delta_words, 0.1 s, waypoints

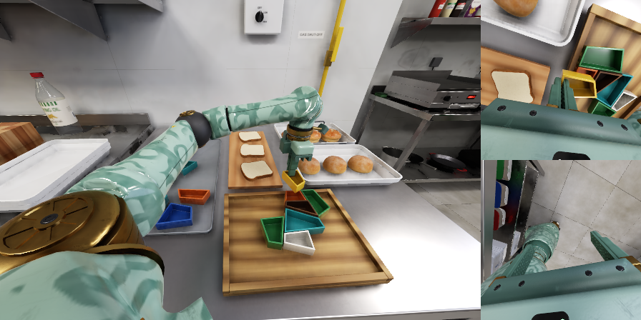R 398 215 -186, 0 100 0, 63 0 -77, 110. L 162 333 430, -1 100 -1, 13 -1 -99, 3. Base. Head 50 34. Camera 1302, 0 56 83, 100 0 0

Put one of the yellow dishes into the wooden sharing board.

R left 1 tipaway 0 L right 60 near 15 cw 1 close 3 B500500500 E497502
